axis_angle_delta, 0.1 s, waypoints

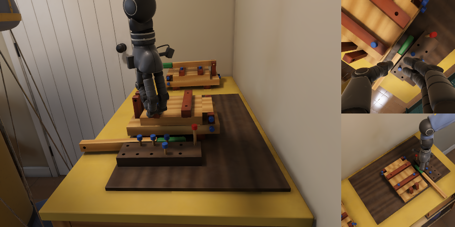R 634 -367 154, 0 8 -100, 33 -94 -8, 23, tips 0 -23 177, 15 22 178, -15 22 178. Base. Camera 605 -980 394, 12 91 -40, 98 -17 -8

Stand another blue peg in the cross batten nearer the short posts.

position: -1.3 -2.6 -5.4; rotation: -0.51 -0.18 -0.84 19.4; gripper: 2.3; thumb: 0.0 0.0 0.0; index: 0.0 0.0 0.0; middle: 0.0 0.0 0.0
base: 0.0 0.0 -0.1
